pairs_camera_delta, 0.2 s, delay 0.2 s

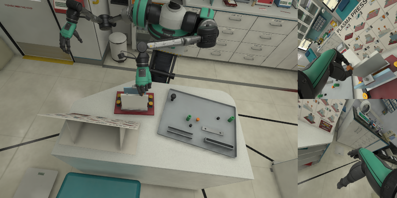R -455 -323 950, -8 54 84, -45 73 -51, 96, tips 15 -12 123, 21 106 124, 4 106 125, -13 107 122, -28 104 102. L -38 -38 815, 6 63 78, 0 -78 63, 8, tips 15 -31 124, 15 -63 126, 7 -45 63, -10 -43 56, -22 -42 51. Base. Camera 868, 8 -55 -83

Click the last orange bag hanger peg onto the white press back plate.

R: position x=+0 y=+0 z=+0 thumb thumb_x=+0 thumb_y=+0 thumb_z=+0 | L: position x=+3 y=-8 z=-12 rotation rx=-0.1 ry=+0.2 rz=-0.1 grip=+5 thumb thumb_x=+0 thumb_y=+5 thumb_z=+0 index index_x=+0 index_y=-4 index_z=+0 middle middle_x=+0 middle_y=+1 middle_z=+4 ring ring_x=+0 ring_y=+1 ring_z=+4 little little_x=+1 little_y=+2 little_z=+3 | base forward=+0 left=+0 turn_left=+0.0
